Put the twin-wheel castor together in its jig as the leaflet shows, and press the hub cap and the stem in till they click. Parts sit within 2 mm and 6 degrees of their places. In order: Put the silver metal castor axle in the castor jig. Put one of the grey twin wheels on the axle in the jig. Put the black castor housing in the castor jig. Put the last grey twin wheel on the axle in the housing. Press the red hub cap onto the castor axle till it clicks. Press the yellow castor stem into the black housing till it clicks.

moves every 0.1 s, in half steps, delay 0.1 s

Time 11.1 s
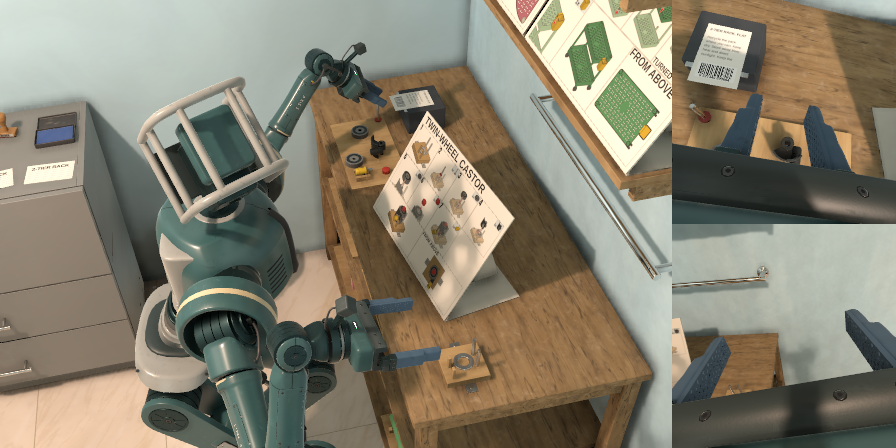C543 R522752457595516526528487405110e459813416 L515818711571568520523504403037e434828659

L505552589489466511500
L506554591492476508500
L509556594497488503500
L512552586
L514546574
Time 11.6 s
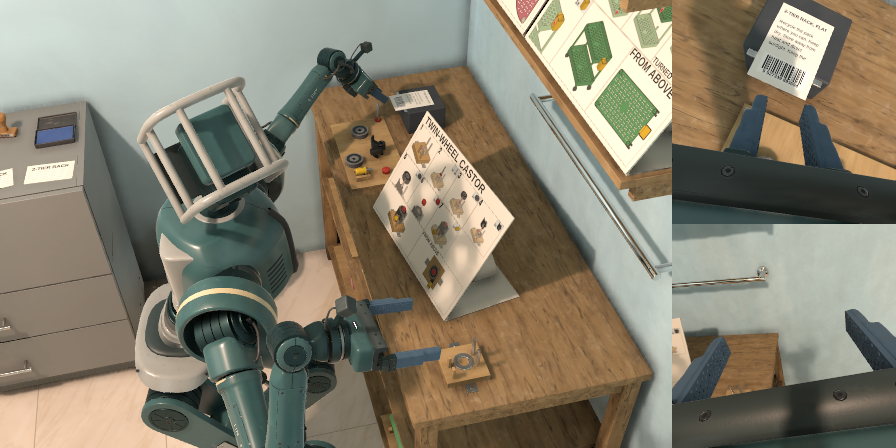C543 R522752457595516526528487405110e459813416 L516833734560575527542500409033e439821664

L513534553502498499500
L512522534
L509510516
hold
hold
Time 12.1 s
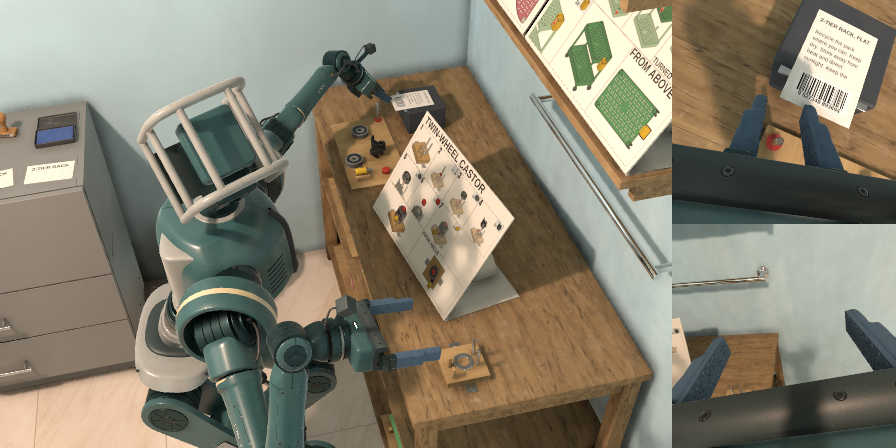C543 R522752457595516526528487405110e459813416 L519840744560575528542500409033e445814667

hold
L491500493500504500500e496512495
L481502486500508500500
L479522485500510500500
L485540489500508500500
L493556494
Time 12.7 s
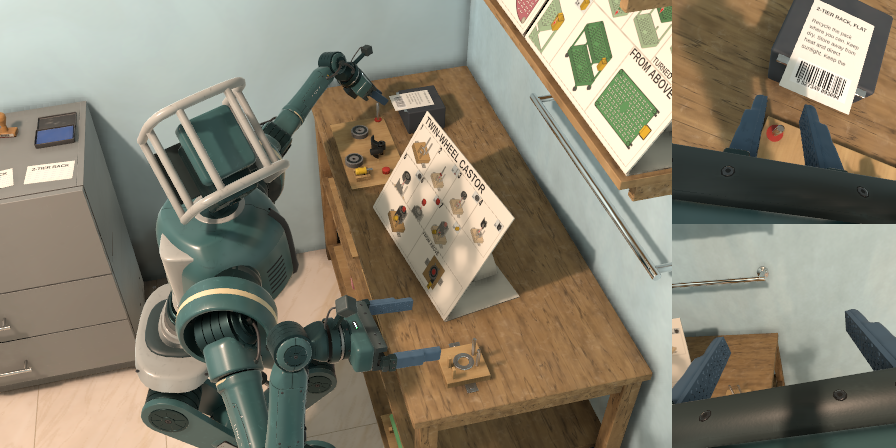C543 R522752456595516526528487405110e459813415 L516841742562574526538500408033e443817666

L499554498
L500544500
L500528500
L500514500
hold
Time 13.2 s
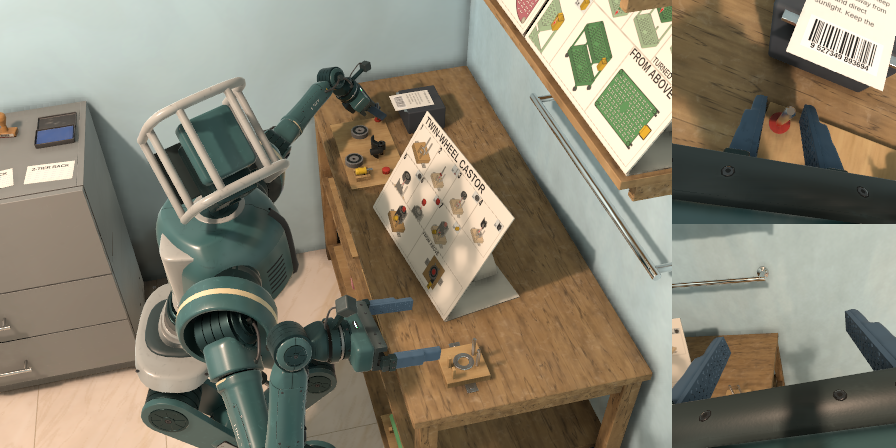C543 R522752457595516526528487405110e459813415 L515853741562575525537500407033e442821664

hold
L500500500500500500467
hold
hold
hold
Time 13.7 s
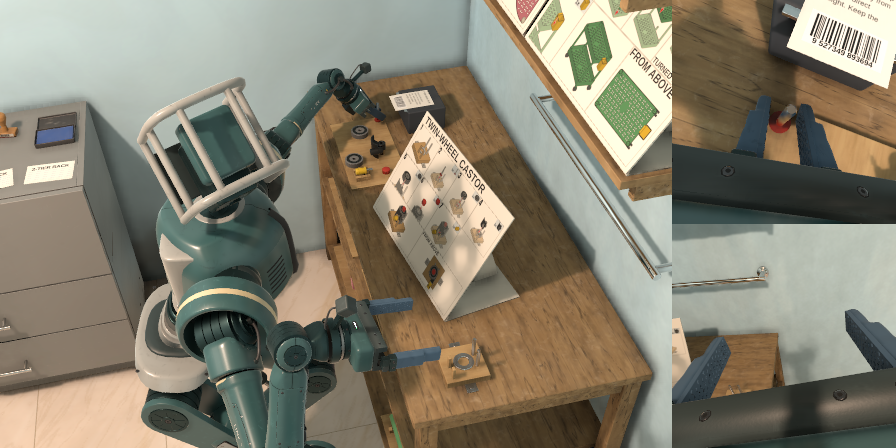C543 R522752457595516526528487405110e459813415 L515854741562575525537500407022e442822664

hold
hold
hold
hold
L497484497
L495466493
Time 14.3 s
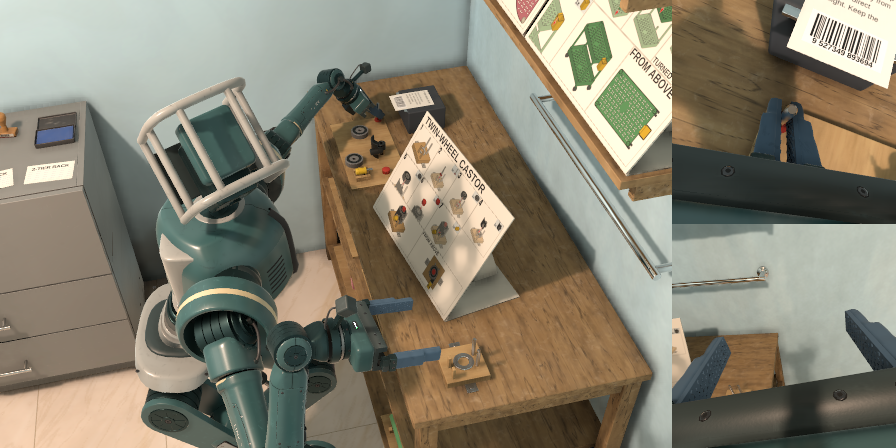C543 R522752457595516526528487405110e459813415 L515854741562575524537500407007e442822664

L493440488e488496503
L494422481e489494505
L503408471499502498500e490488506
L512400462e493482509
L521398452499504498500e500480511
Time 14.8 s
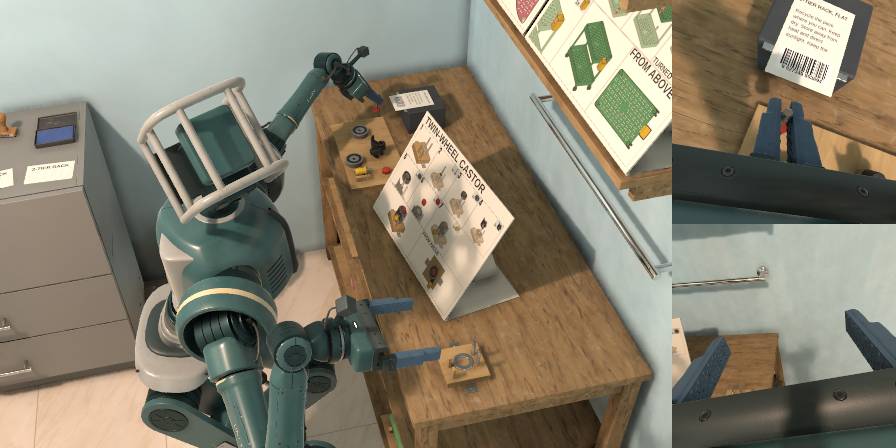C543 R522752457595516526528487405110e459813415 L514835736563574524536500407008e439820664

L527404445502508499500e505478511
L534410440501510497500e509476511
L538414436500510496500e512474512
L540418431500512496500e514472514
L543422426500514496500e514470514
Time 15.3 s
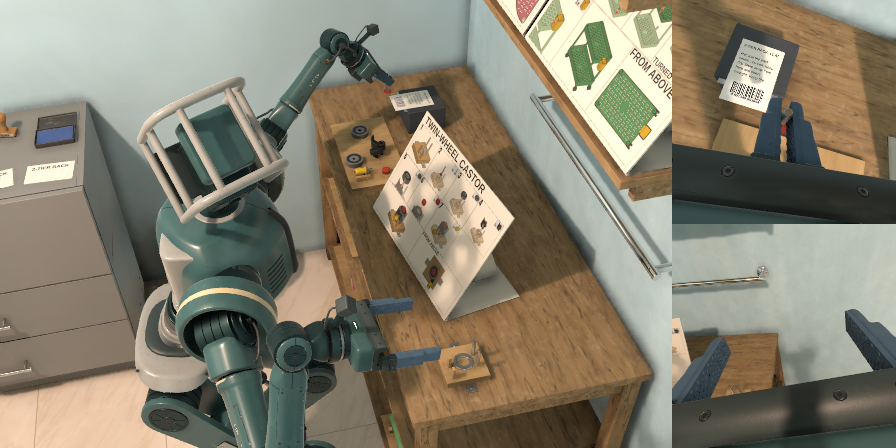C543 R522752457595516526528487405110e459813416 L522811721566573521530500405007e440815667

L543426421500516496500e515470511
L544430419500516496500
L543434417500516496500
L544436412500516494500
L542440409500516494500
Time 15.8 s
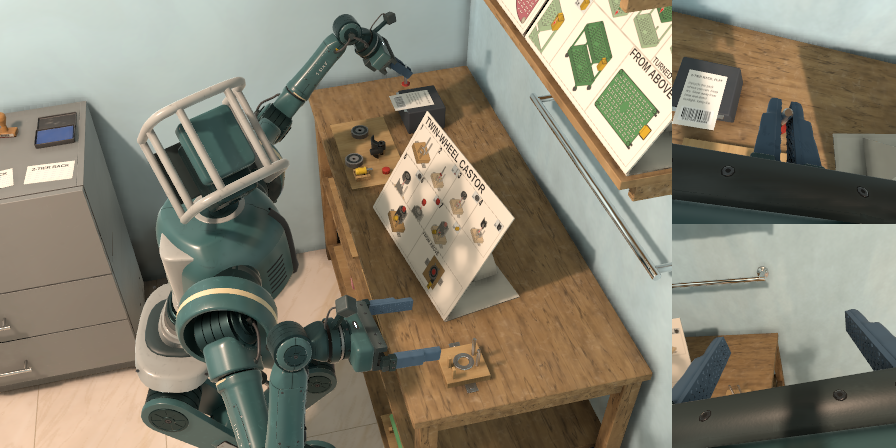C543 R522752457595516526528487405110e459813415 L534793701570570513518500402007e444806671

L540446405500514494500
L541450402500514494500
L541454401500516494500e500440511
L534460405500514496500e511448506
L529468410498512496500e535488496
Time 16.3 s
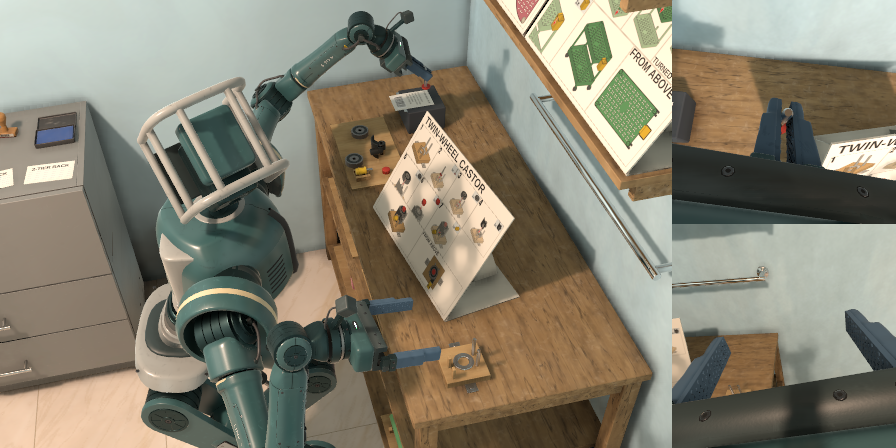C543 R522752457595516526528487405110e459813415 L545779674574567504504500400007e446790674

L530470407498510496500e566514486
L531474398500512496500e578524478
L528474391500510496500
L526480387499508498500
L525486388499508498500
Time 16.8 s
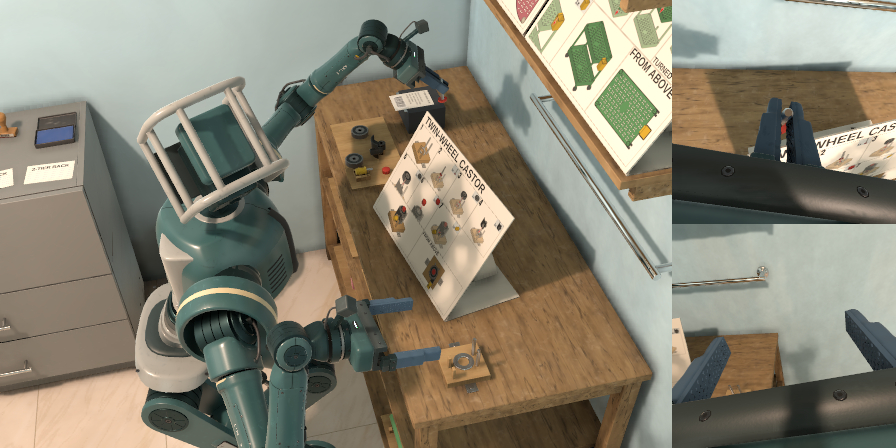C543 R522752457595516526528487405110e459813416 L551772650576564497496500400007e460793670

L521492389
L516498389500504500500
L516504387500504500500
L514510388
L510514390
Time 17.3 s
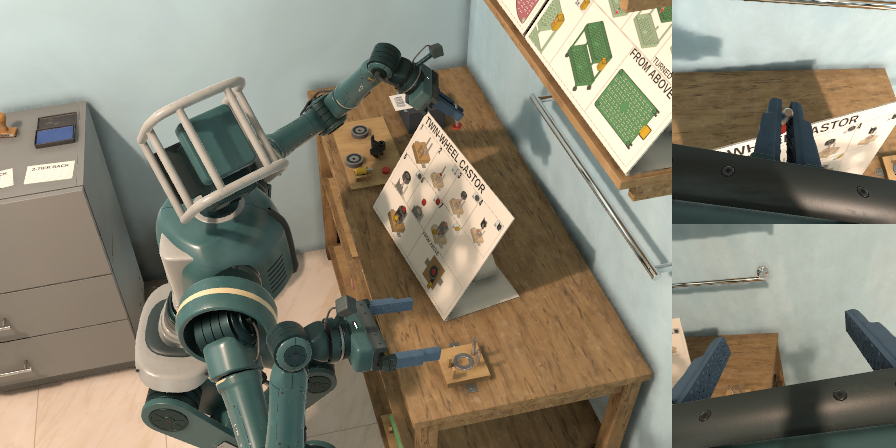C543 R522752457595516526528487405110e459813416 L557772621576564494492500400007e479793660

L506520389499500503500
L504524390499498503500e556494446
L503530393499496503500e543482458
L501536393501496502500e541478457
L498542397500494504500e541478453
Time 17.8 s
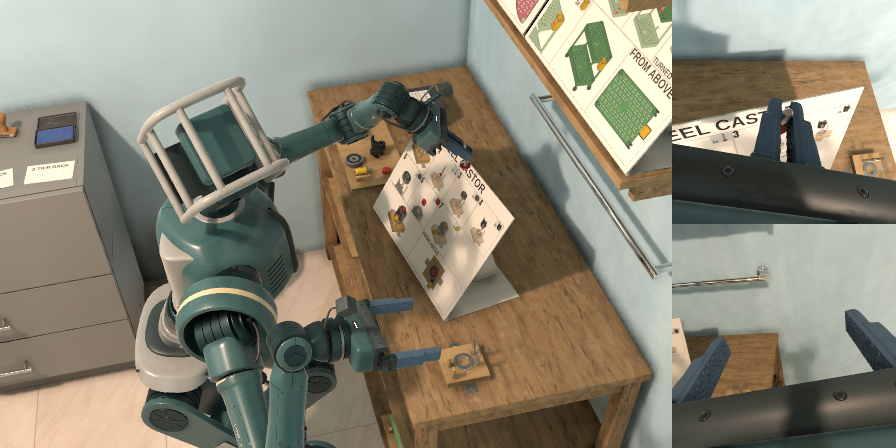C543 R523752457595516526528487405110e459813416 L558778593575565496495500400007e493792648

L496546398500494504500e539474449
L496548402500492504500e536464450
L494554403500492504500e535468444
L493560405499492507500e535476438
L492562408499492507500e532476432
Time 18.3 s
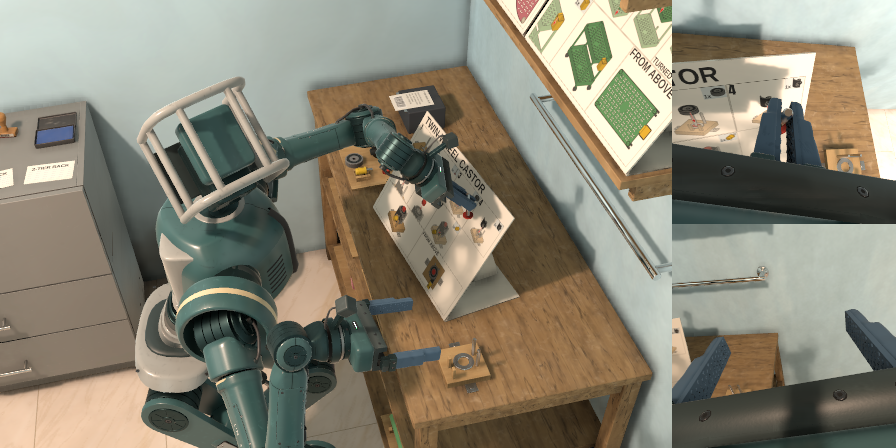C543 R522752457595516526528487405110e459813416 L558791566573568501502500400007e503785635

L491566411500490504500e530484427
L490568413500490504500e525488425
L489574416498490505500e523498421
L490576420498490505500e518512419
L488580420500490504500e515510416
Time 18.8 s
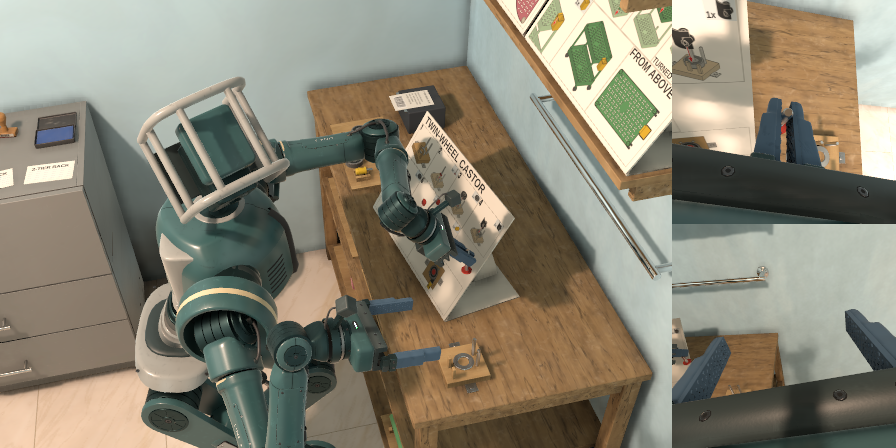C543 R522752457595516526528487405110e459813416 L555811542569572508512500401007e512782611

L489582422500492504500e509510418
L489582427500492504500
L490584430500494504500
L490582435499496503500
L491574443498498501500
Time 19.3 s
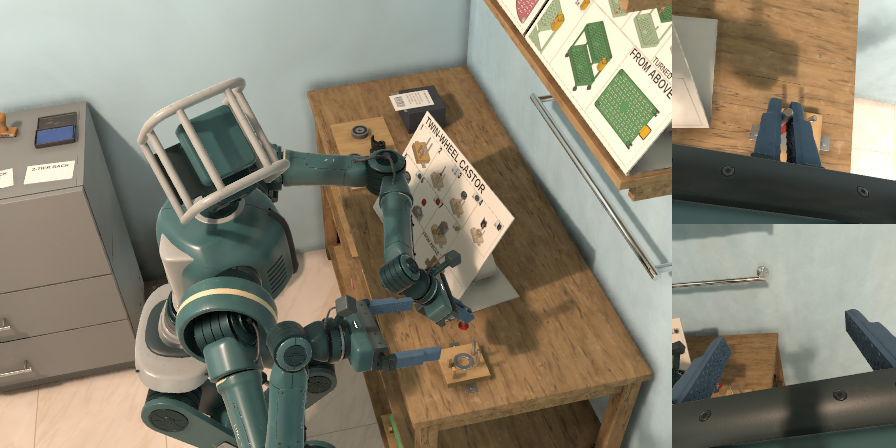C543 R522752457595516526528487405110e459813415 L553830524566574513518501402007e513787594

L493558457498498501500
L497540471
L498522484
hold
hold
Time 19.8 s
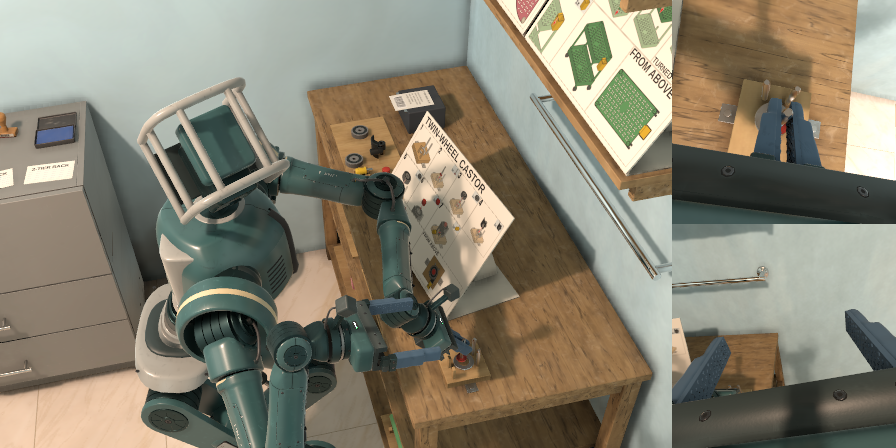C543 R522752457595516526528487405110e459813415 L552842516566574513520500402007e511794583

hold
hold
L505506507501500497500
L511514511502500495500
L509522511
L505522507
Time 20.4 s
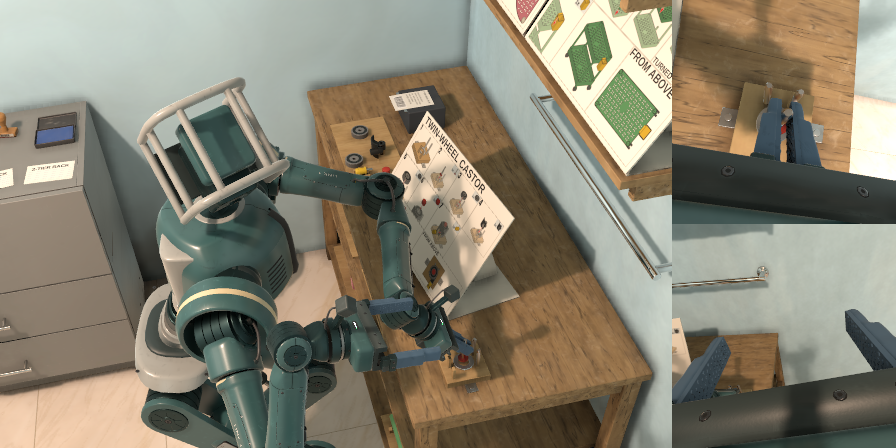C543 R522752457595516526528487405110e459813415 L553844517567573514519500402007e511795584

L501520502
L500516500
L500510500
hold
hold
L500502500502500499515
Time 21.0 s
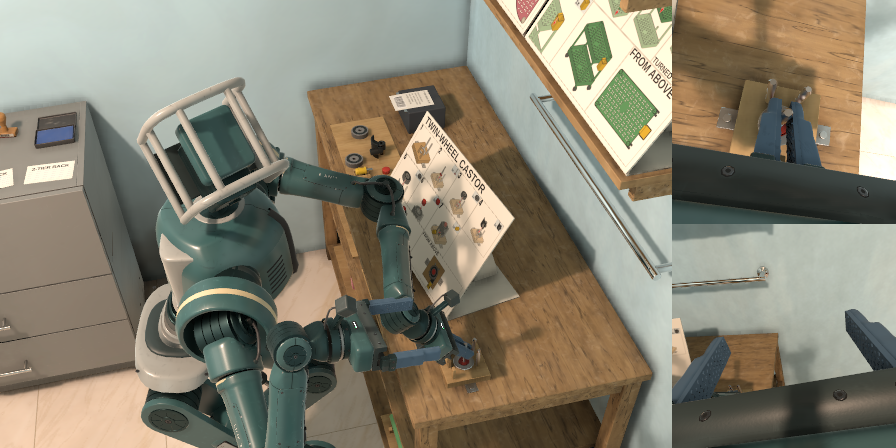C543 R522752457595516526528487405110e459813415 L553847518567573514519500402007e510797584

hold
L500502500500500500500
L500500500
hold
hold
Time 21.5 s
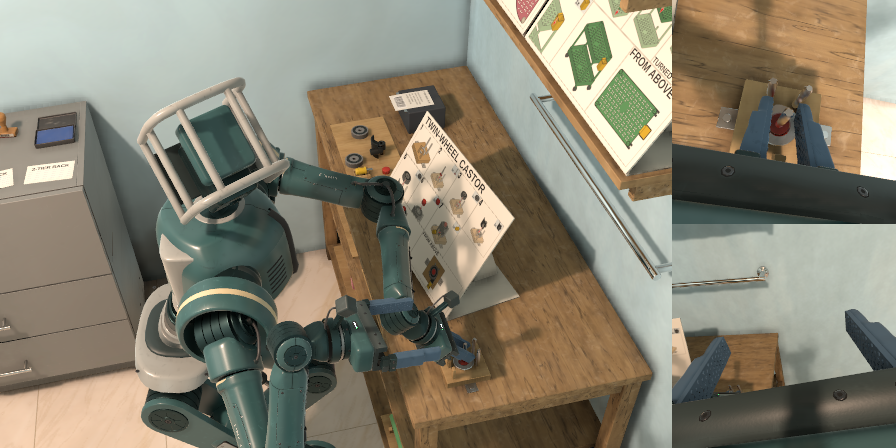C543 R522752457595516526528487405110e459813415 L553848518568572514519501402022e510797584

L500484500
L501464502
L499440507
L497424519
L495420545
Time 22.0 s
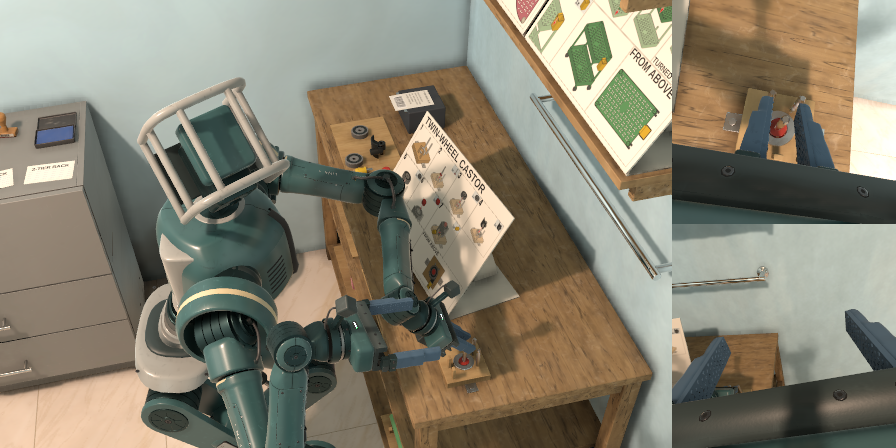C543 R522752456595516526528487405110e459813415 L553836519568572514519500402022e512791587

L493426570e510444572
L490438591e507440588
L490448600501498502500e498450598
L489456604501496502500
L488460607
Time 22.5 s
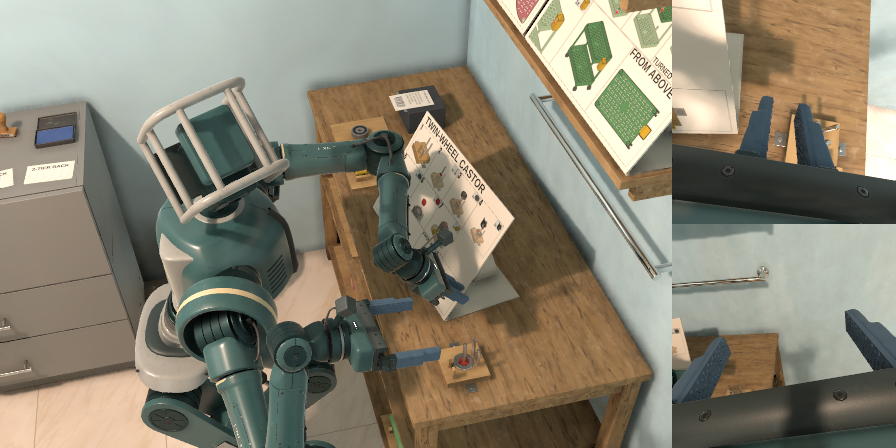C543 R522752457595516526528487405110e459813416 L550820542567573514520500402022e512779609

L487464608501496502500
L485466610501494502500
L483466609501494502500
L483466609501494502506
L480468608501494502500
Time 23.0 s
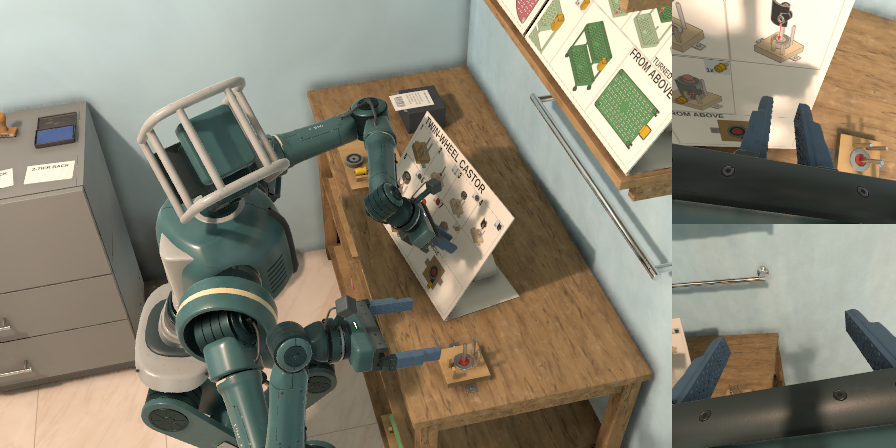C543 R522752457595516526528487405110e459813416 L547812567566573516523500403023e506776630

L480470608501492502506e437488594
L478468607499492503500e429488588
L476468608499492503504e420488583
L475470606501494502500
L473472607501492502505
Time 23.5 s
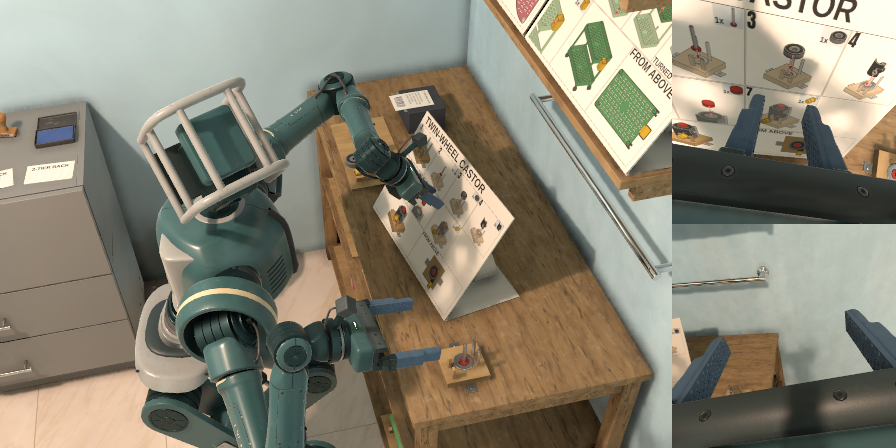C543 R522752457595516526528487405110e459813416 L541804595564574520529500404037e488773654

L471474606501492502500
L471474606501492502504
L469478606501492502500
L467482607498492501504
L465486608498492501500
